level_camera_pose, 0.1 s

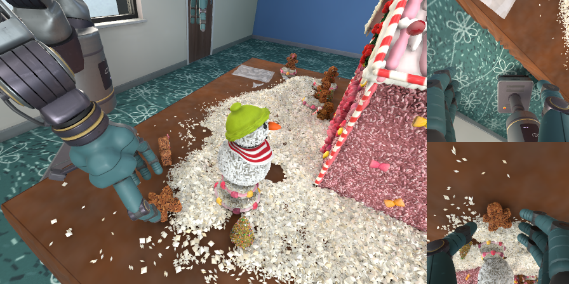R -147 455 344, 31 94 14, -38 -1 93, 109, tips 0 -70 232, 37 68 235, 0 68 235, -37 67 234. L -69 223 1473, 0 100 0, 17 0 -98, 202, tips 0 120 232, 37 -117 234, 0 -117 234, -37 -117 234. Camera 1307, 4 62 78, 100 -6 0
R463614336531594514462499593109t500500500i500500500m500500500r500500500 L483556618500600500517500402202t500500500i500500500m500500500r500500500

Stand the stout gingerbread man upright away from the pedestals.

R462614335530594518450499587110t500499500
